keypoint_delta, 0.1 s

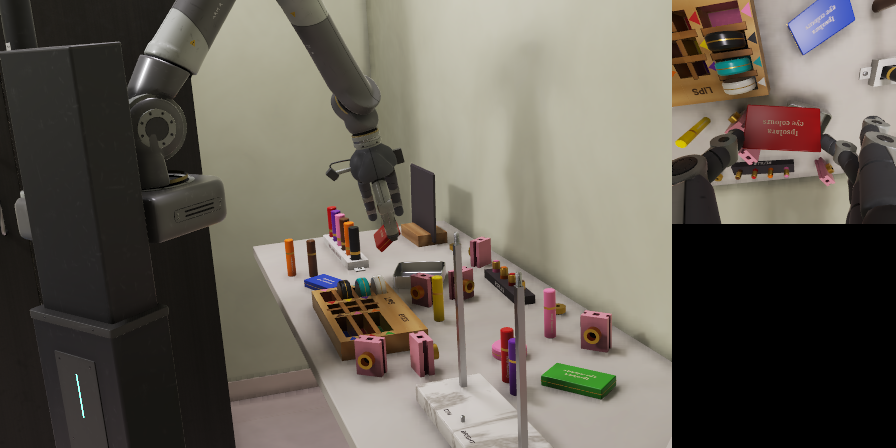R 80 437 1718, 19 98 2, -2 -1 100, 94, tips 0 -62 176, 30 105 172, 0 55 178, -30 98 175. Base. Camera 593, -2 24 97, 100 8 0

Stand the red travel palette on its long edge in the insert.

R491500491495497507525499475t500517500i500503497m500475497r500500500 B500500500
